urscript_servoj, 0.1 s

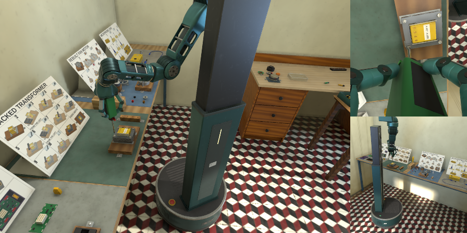R joints -100 29 80 -38 -98 -110, 57 472 1007, -2 0 -100, -93 -36 2, 38, tips 0 -22 151, 26 15 151, -26 15 151. Torso joints 835. Base. Camera -741 539 1573, 71 -36 -61, -42 -91 4
servoj([-1.7538, 0.5028, 1.4037, -0.6685, -1.7152, -1.9173])
rq_move(190)
set_thumb([0.000, -0.022, 0.151])
set_index([0.026, 0.015, 0.151])
set_middle([-0.026, 0.015, 0.151])
set_torso([0.835])
set_base([0.000, 0.000, 0.0000])

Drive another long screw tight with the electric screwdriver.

servoj([-1.7612, 0.5093, 1.3851, -0.6708, -1.7140, -1.8961])
rq_move(216)
set_thumb([0.000, -0.002, 0.141])
set_index([-0.008, -0.005, 0.129])
set_middle([0.008, -0.006, 0.129])
set_base([0.000, 0.000, -0.0002])
